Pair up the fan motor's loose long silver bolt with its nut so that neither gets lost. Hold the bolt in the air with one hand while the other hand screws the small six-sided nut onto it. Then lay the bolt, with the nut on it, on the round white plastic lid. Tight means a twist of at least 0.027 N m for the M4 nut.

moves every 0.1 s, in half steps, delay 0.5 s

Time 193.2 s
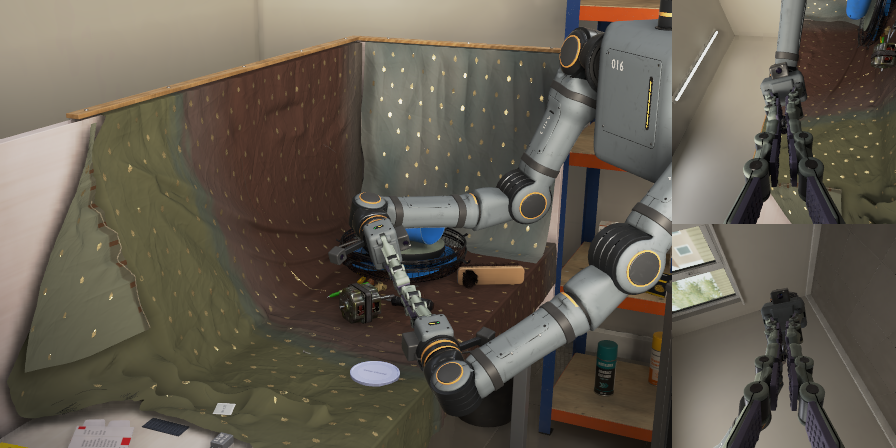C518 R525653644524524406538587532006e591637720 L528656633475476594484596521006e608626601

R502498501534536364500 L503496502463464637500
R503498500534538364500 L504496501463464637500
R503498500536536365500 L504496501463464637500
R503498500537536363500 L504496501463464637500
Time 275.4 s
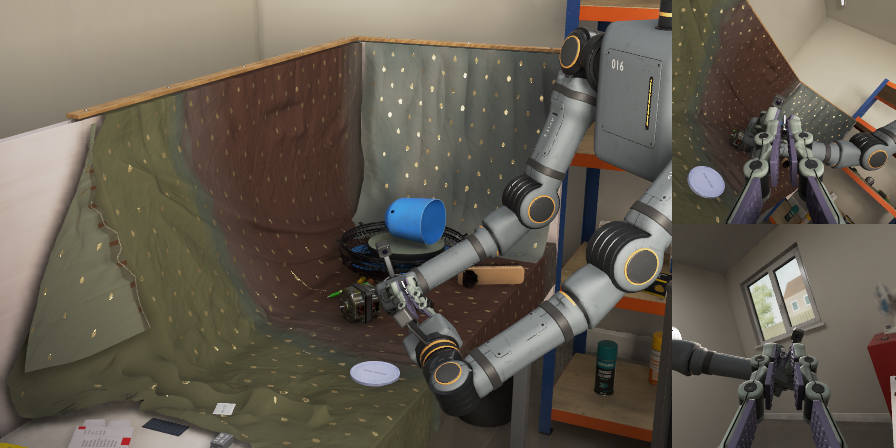C518 R526656646497451413407533485013e593638713 L528656633476476594575434502006e607625601

hold
hold
hold
hold
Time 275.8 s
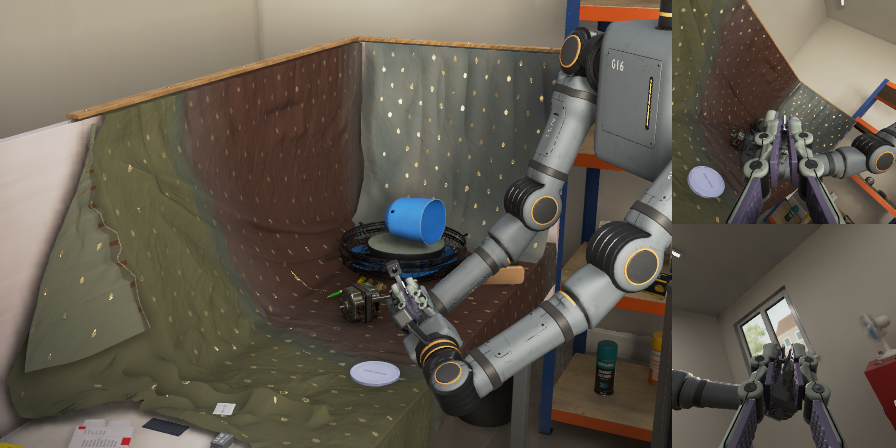C518 R527657645482435426409540488013e593637707 L528656633476476594575434502006e607625601

hold
R503496500500500500487
hold
hold
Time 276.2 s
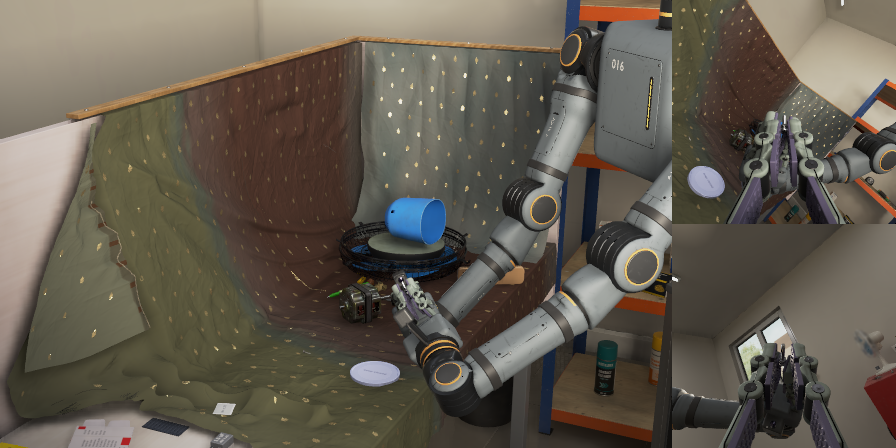C518 R527657644477432431410541489013e592636705 L528656633476476594575434502006e607625601

hold
R503498502
hold
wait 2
L504496501500500500512
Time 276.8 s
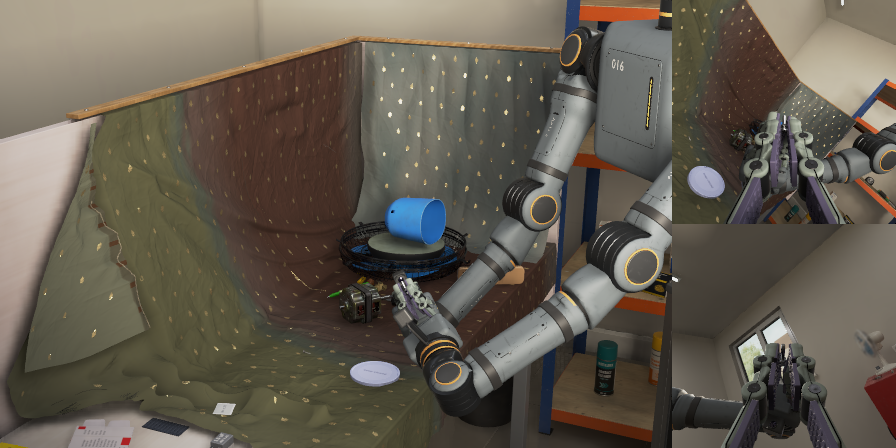C518 R527657644478432431410541488004e592637705 L528656633476476594575434502006e607625601

hold
hold
hold
R503496510502500501500 L510500490500500500506
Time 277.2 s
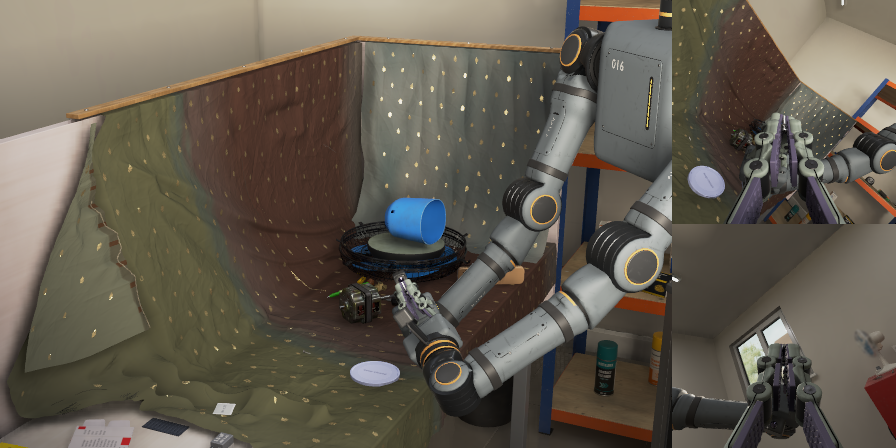C518 R527657644478432431410541488003e592637705 L528656633476476594575434502006e607625601

R503494522506498505500 L523504475
R508496525513496513500 L536508465500500500507
R520504511521496522500 L544508464
R532514492529494528500 L538504474
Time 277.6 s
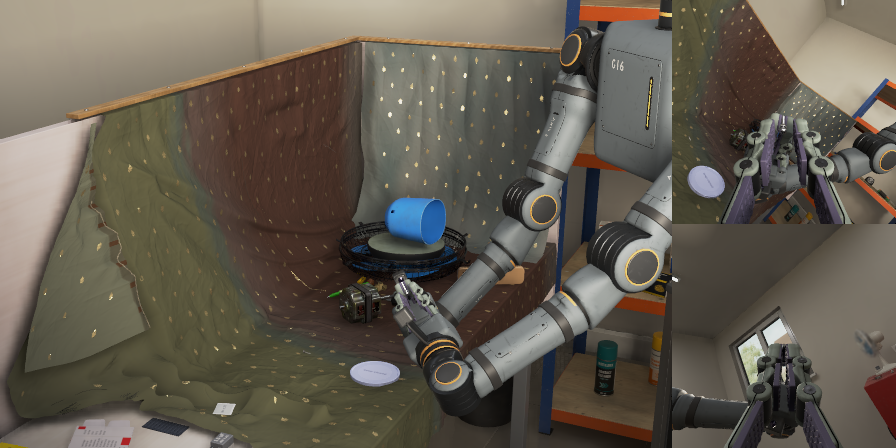C518 R527657644477432431410541489003e592637705 L529656633476476594575434502018e608625601

R538520482533494532500 L527502486
R542524477535492533500 L514498496502500501500
R539524477535492533500 L506498499
R539524477535492533500
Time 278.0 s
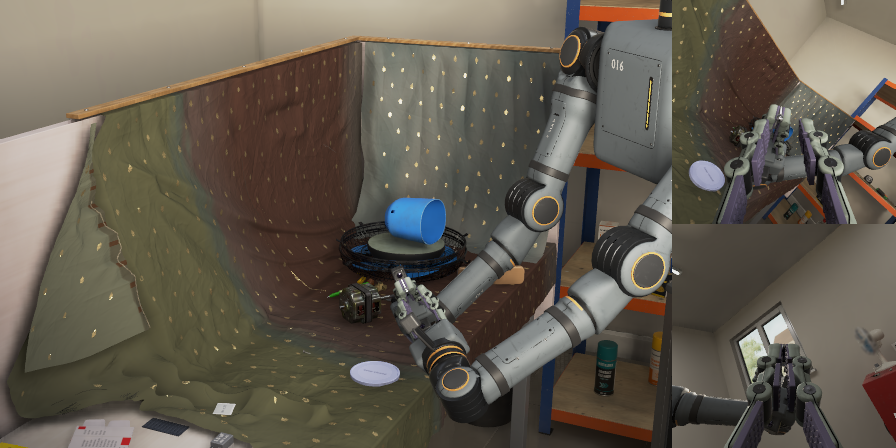C518 R528657647482435426408537489003e594638709 L533657628476476594575434503030e611628599

R539524477535494533500
R540524478535494533500
R539526480534494535500
R535524485534492535500
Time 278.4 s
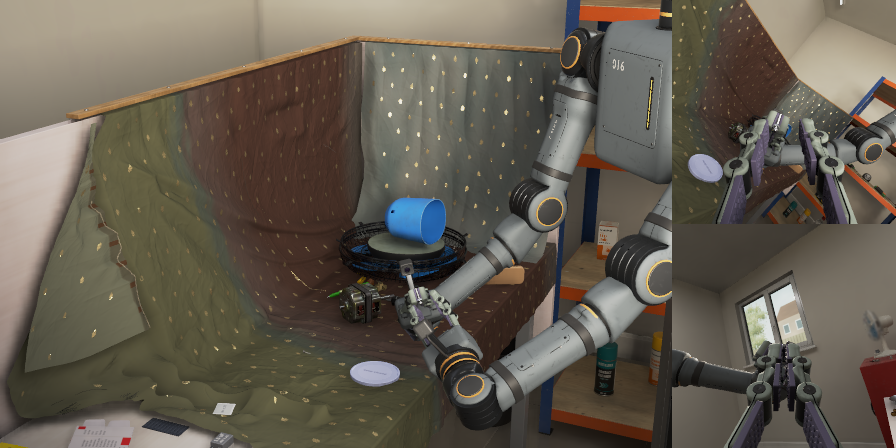C518 R534661644496448415403522492003e597639712 L536658626476476594575434502030e614630598

R529524492533492536500
R524524502531490535500
R518524509530490536500
R517522514530490536500
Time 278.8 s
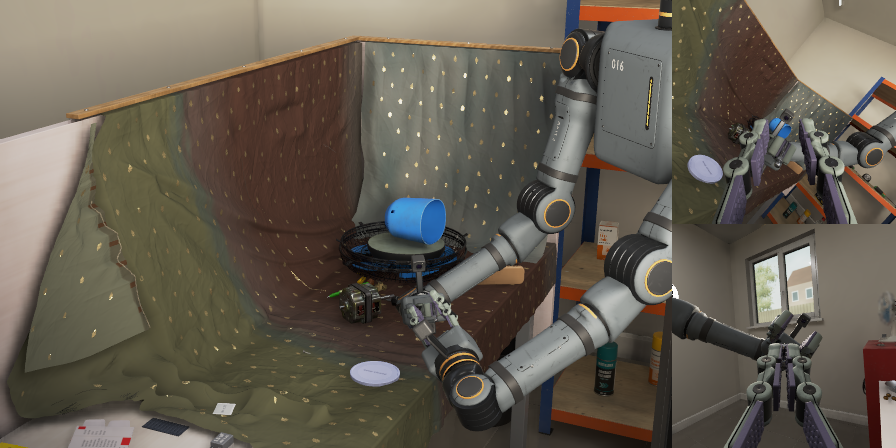C518 R540665640507466406401505491003e602641714 L535658626476475594576435502030e614629598

R516522515530490536500
R515522517528492538500
R515524517528492538500
R515524517528492538500
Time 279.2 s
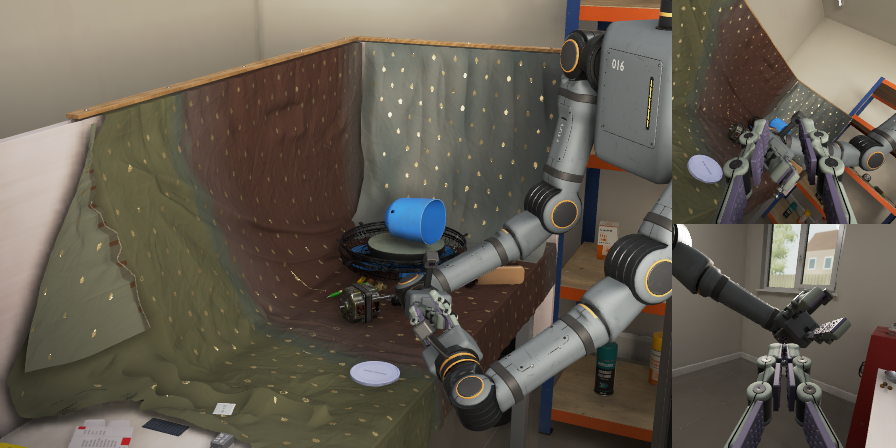C518 R544670639517486402402487485003e605641716 L535658626476475594576435502030e614629598

R513522516530490536500
R512522517530490536500
R511522519530490536500
R507524523528490538500
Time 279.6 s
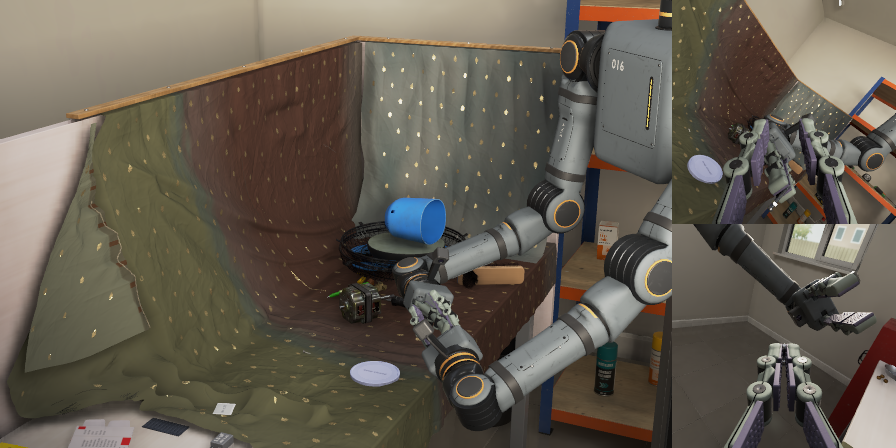C518 R546674642522507403407470477003e607642719 L535658626476475594576435502030e614629598

R502524530528488538500
R494522536528486538500
R489522540530486536500
R485522544528486535500
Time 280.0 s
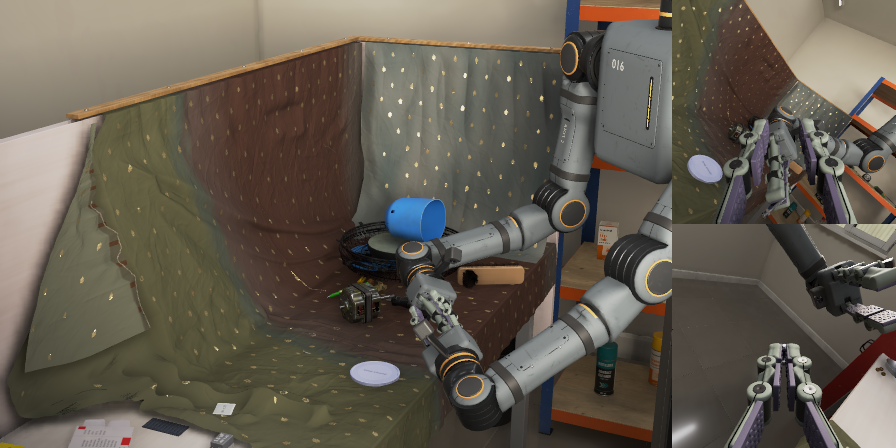C518 R548678644524528407417456466003e610642721 L535658626476475594576435502030e614629598

R482522545528486535500
R482522545527486537500
R482520545528484538500
R484522546530484536500
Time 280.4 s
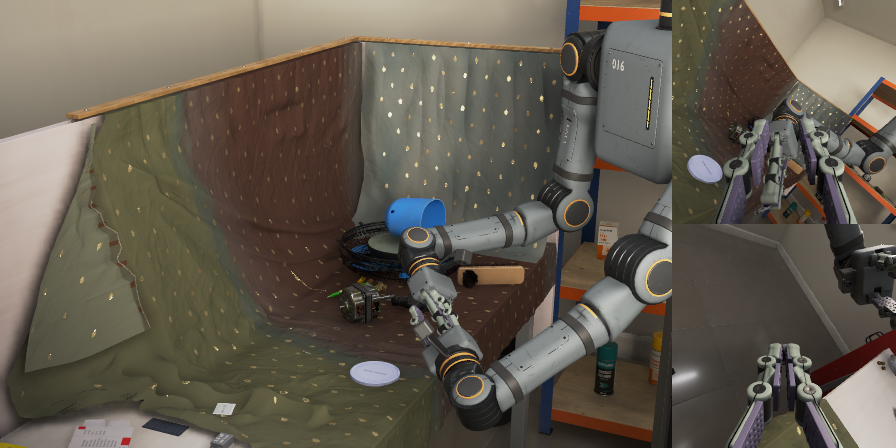C518 R548682650522547415430446452003e612642723 L535658626476475594576435502030e614629598

R483520548530486536500
R481520546528486535500
R481520546527486537500
R480520548528484535500
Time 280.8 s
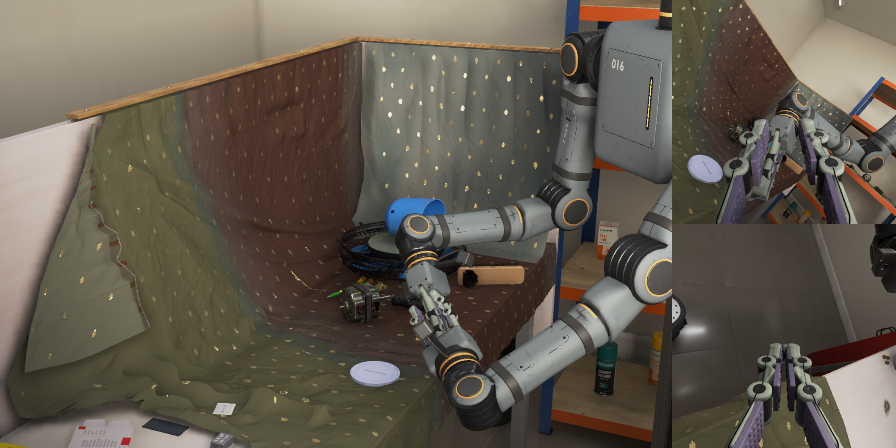C518 R544686657517564425446442439003e612642725 L535658626476475594576435502030e614629598

R477522548530484536500
R473520550531484535500
R469520552531484535500
R468520553532482533500
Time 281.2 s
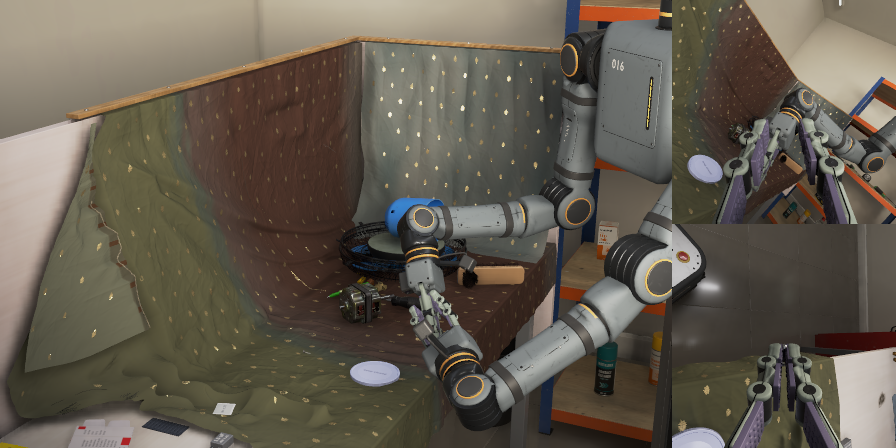C518 R541689664508578438464444425003e614642726 L535658626476475594576435502030e614629598

R466520555532482533500
R465520557532482533500
R464518555532482533500
R464518555532482533500
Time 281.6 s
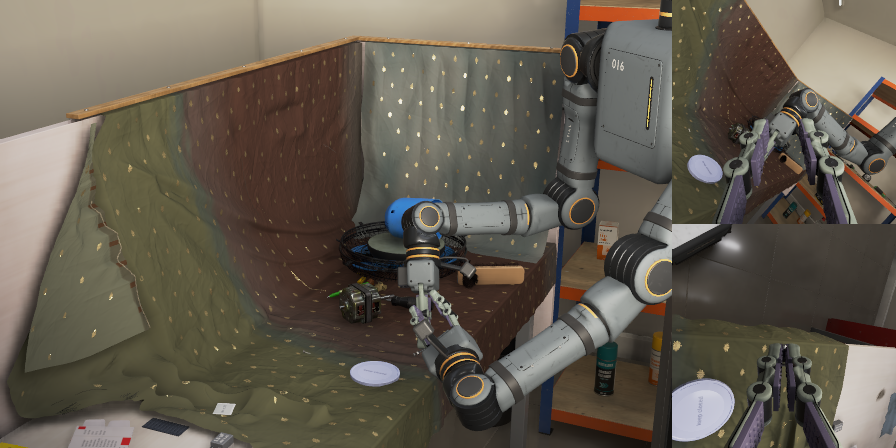C518 R537693673497588452482452414003e616642727 L535658626476475594576435502030e614629598

R465518554532484533500
R472516544527486527500
R483510528
hold
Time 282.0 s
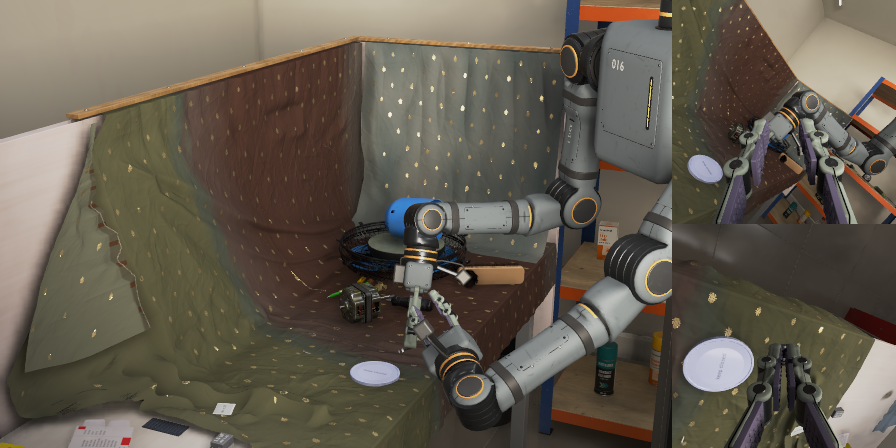C518 R531697682484593467499466406003e617642727 L535658626476475594576435502030e614629598

hold
R502498501
hold
hold
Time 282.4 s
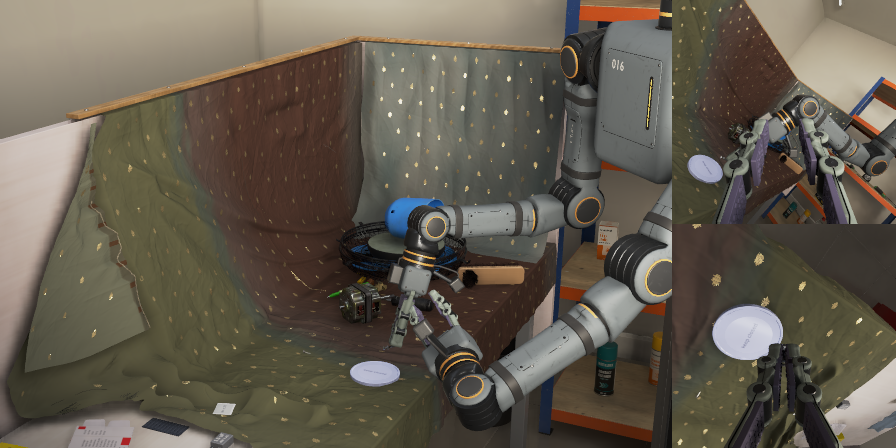C518 R526699689472594480511482402003e619642727 L535658626476475594576435502030e614629598

hold
R491504518510494510500
R478512534519490521500
R474530543524486524500
R477544538523488523500
R484554526515492517500
R494554513510496510500
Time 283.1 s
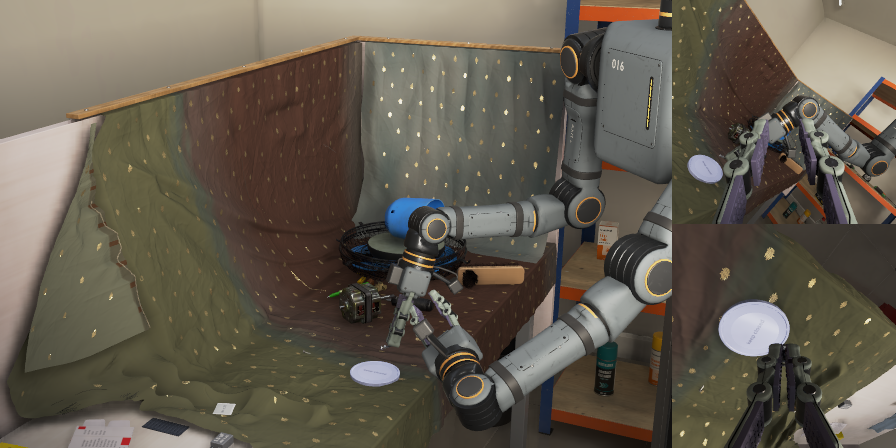C518 R525700690471594481512483402003e619642727 L535658626476475594576435502030e614629598

R499538504
hold
hold
hold
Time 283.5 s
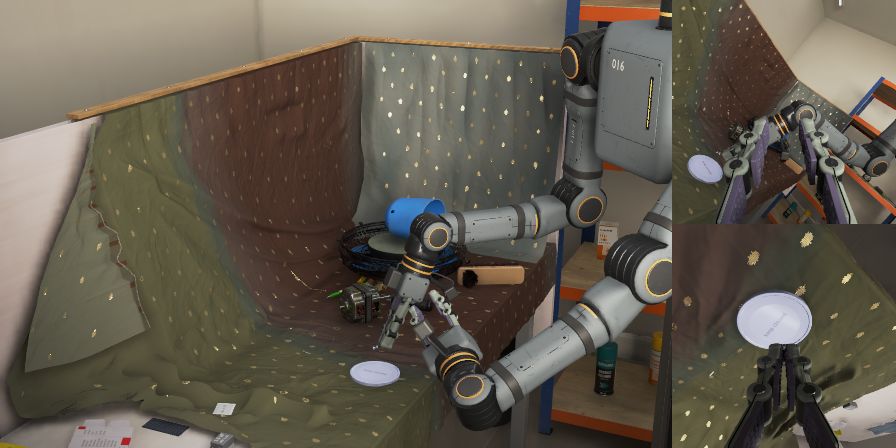C518 R521705696461592489520497402003e620642728 L535658626476475594576435502030e614629598

hold
R502500501
R502504501
R502508501
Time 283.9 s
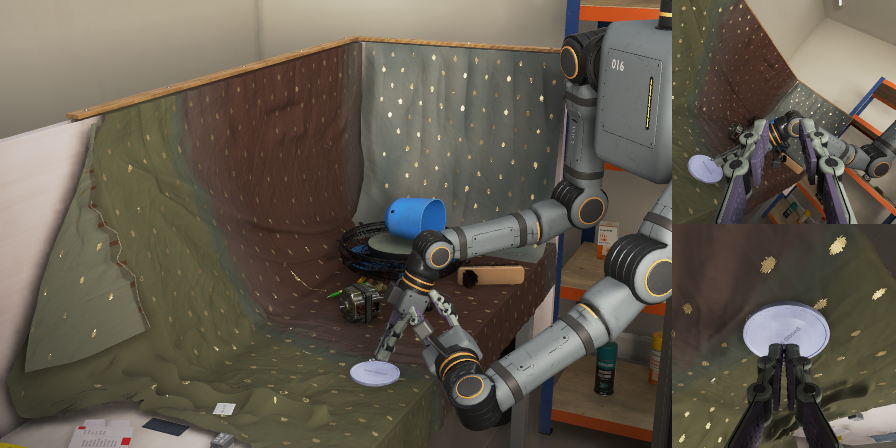C518 R520711697459591491521500402003e620642726 L535658626476475594576435502030e614629598

R502510501
R503510500
R501510498498498499500
R501510498
R500510500
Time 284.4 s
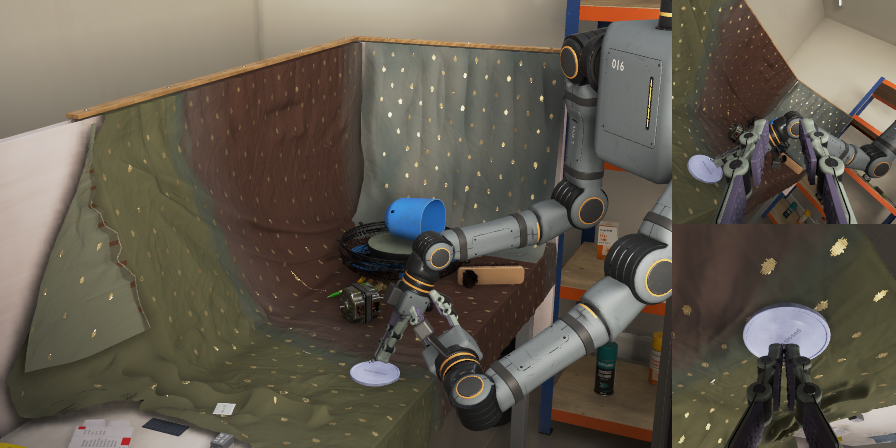C518 R520712697459591491521500402003e620642726 L535658626476475594576435502030e614629598

R502508501
R502508501
R503506500
R503508500
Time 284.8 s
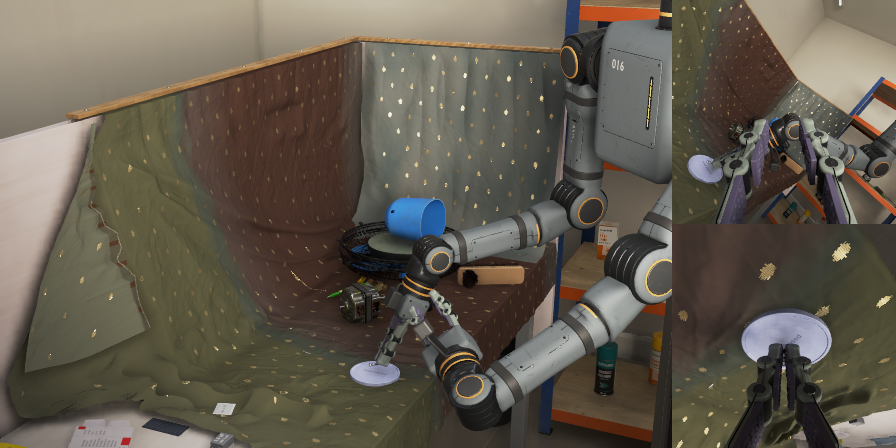C518 R520714697459591491521500402003e619642726 L535658626476475594576435502030e614629598

R503508500
R502508501
R502498501
hold
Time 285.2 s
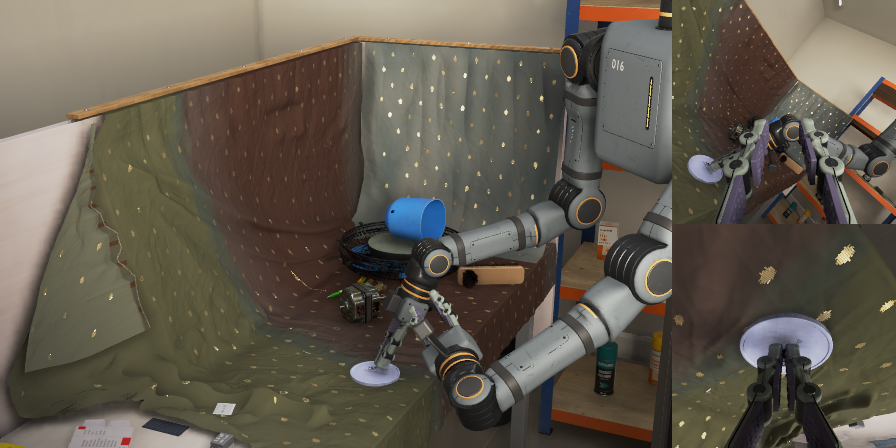C518 R520716697459591490522499402003e619642726 L535658626476475594576435502030e614629598

hold
hold
hold
hold
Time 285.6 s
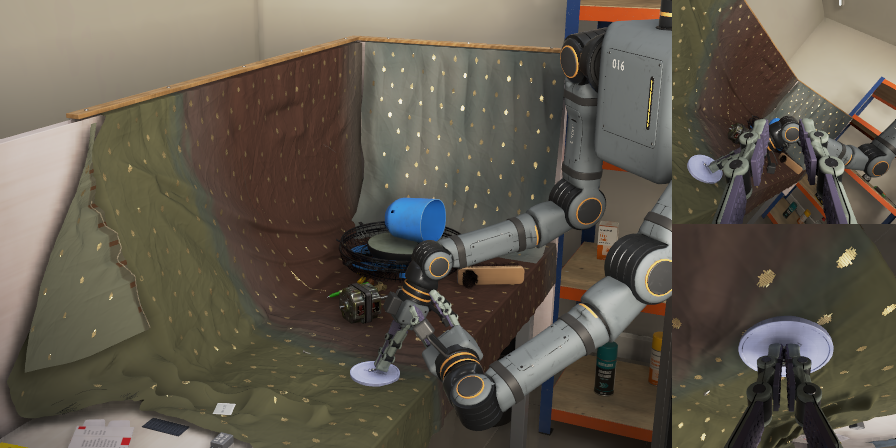C518 R520716697459591490522499402003e618642726 L536658626476475594576435502030e614629598

R503496500500502503510
R503496500500502503509
hold
hold
hold
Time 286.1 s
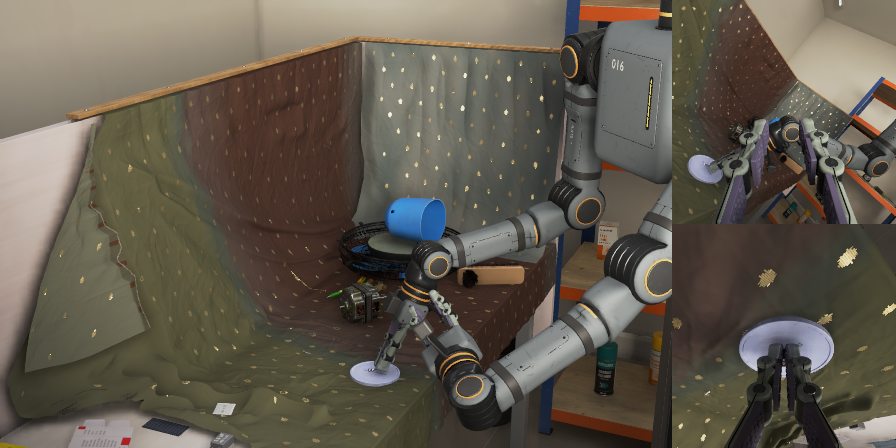C518 R520716697459591490522499402003e618642726 L535658626476475594576435502030e614629598

R502494501
R503476500
R504452501500500500516
R509422502
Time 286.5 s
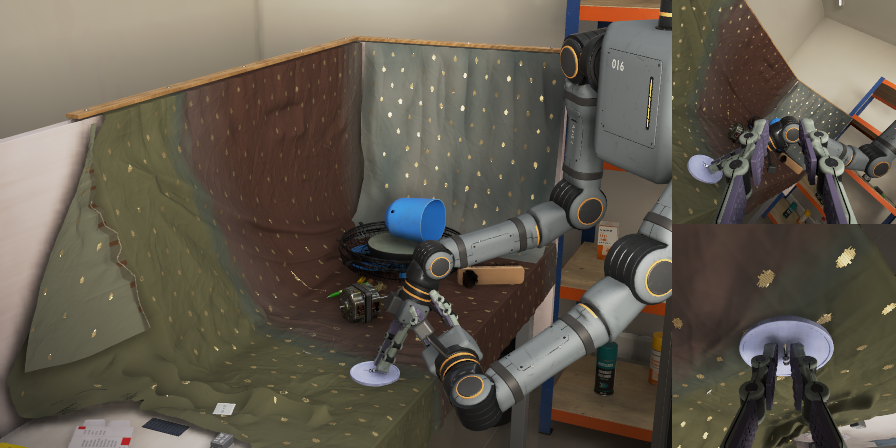C518 R520716697458590491521500402015e619642726 L535658626476475594576435502030e614629598

R515400504500500500528
R519392505
R519394505500500500525
R517408504
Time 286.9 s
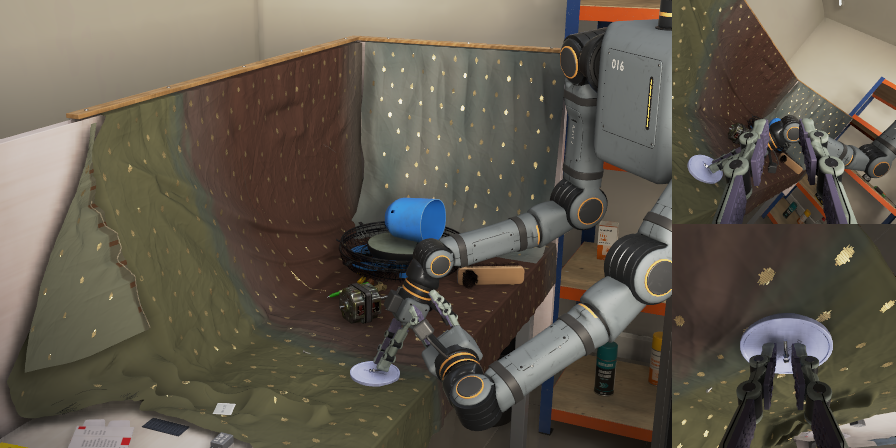C518 R520713697458590491521500402015e620642726 L535658626476475594576435502030e614629598

R513424503
R510452500
hold
hold
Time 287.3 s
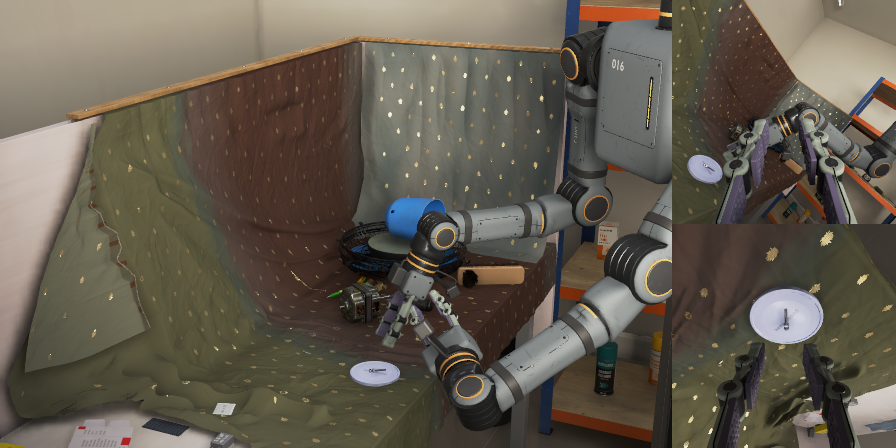C518 R523697698458590491521500402051e624642730 L536658626476475594576435502030e614629598

hold
hold
R502498501
hold
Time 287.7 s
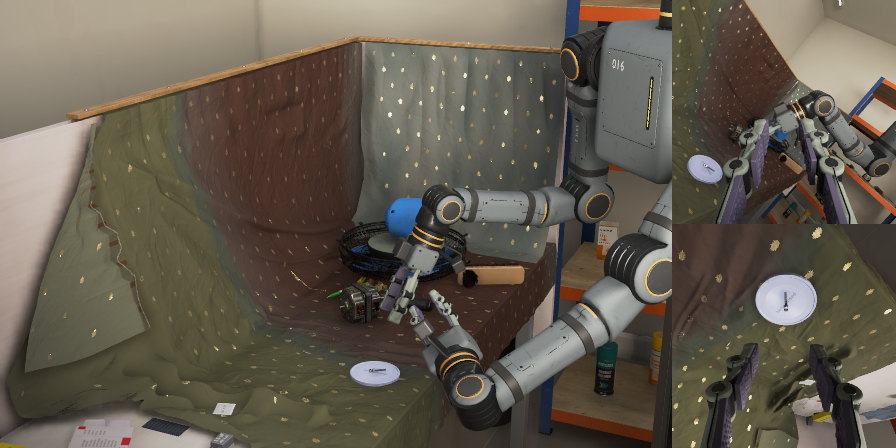C518 R524687698458590491521500402050e624641732 L535658626476475594576435502030e614629598

hold
hold
hold
hold
